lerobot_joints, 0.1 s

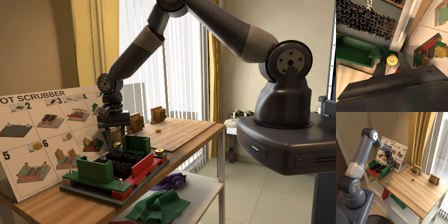R joints 16 60 70 0 49 67, 581 -144 55, 1 0 -100, 99 13 1, 36. Torso joints 536. Base. Camera 417 587 314, -4 -98 -20, -100 5 -6
{"j1.pos": 15.5, "j2.pos": 60.0, "j3.pos": 70.3, "j4.pos": 0.0, "j5.pos": 48.9, "j6.pos": 67.1, "grip.pos": 33, "t1.pos": 536.1, "forward.pos": 0.0, "left.pos": 0.0, "turn_left.pos": 0.0}

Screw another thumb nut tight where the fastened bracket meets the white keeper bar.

{"j1.pos": 15.6, "j2.pos": 60.0, "j3.pos": 70.3, "j4.pos": 0.1, "j5.pos": 49.0, "j6.pos": 39.5, "grip.pos": 33, "t1.pos": 536.1, "forward.pos": 0.0, "left.pos": 0.1, "turn_left.pos": 0.0}
